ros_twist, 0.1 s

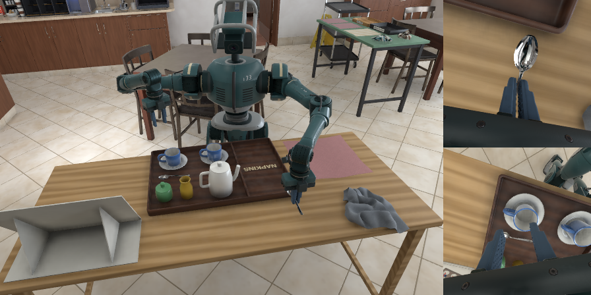R 321 -320 226, 1 0 -100, -71 70 0, 39. L 612 264 69, 1 0 -100, -28 96 0, 5. Base. Camera 1449 109 863, -82 -11 -56, -11 99 -4

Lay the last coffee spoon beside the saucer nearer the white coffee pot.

right_twist: {linear: {x: 0.000, y: 0.000, z: 0.000}, angular: {x: 0.00, y: 0.00, z: 0.00}}
right_gripper: {position: 0.039}
left_twist: {linear: {x: -0.072, y: -0.024, z: 0.052}, angular: {x: -0.03, y: 0.04, z: 0.29}}
left_gripper: {position: 0.005}
cmd_vel: {linear: {x: 0.000, y: 0.000}, angular: {z: 0.00}}
